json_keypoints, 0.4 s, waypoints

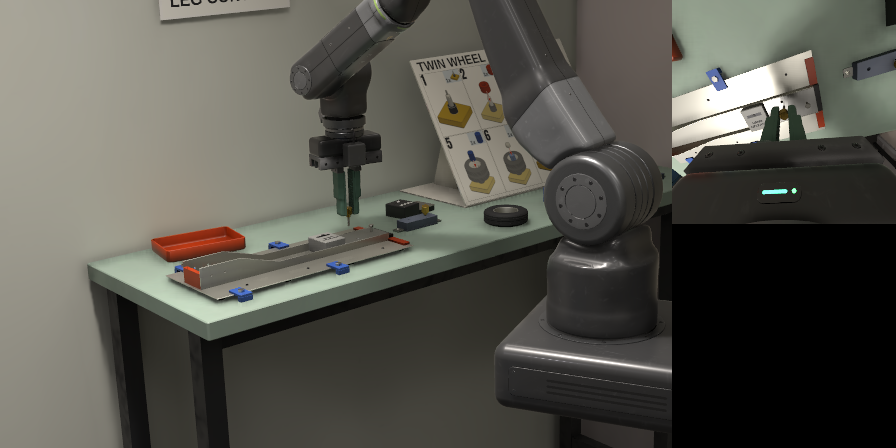R 531 -182 68, 0 0 -100, -62 -79 0, 11. Camera -296 1410 535, 45 -85 -27, -89 -46 -5
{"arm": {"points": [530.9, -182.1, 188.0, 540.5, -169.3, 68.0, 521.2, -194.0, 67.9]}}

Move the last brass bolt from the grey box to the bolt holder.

{"arm": {"points": [497.0, -273.3, 197.1, 505.3, -267.9, 77.0, 487.7, -278.3, 77.1]}}
